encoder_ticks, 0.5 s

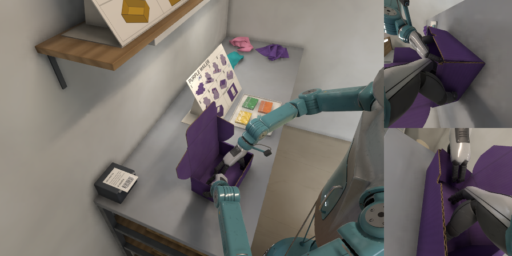R joints 57 29 -75 95 48 -49 10, 482 -29 795, 3 1 -100, 57 82 2, 96, tips 15 -10 123, 21 106 124, 4 107 125. L joints 50 42 -67 104 44 -38 -38, 518 108 824, 59 4 -80, -5 100 1, 25, tips 15 -25 123, 21 -66 125, 4 -64 124. Torso joints 297. Base. Camera 279 606 1667, 38 -62 -68, -86 -50 -2
2698,2374,1191,3126,2595,1494,2156,96,15,-10,123,21,106,124,4,107,125,2613,2526,1282,3236,2553,1615,1612,25,15,-25,123,21,-66,125,4,-64,124,297,0,0,2048

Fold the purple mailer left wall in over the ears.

2696,2362,1180,3096,2605,1493,2144,96,17,-7,123,21,107,124,3,110,127,2613,2529,1276,3217,2568,1632,1595,2,17,-39,120,21,-53,122,4,-56,122,296,0,0,2048
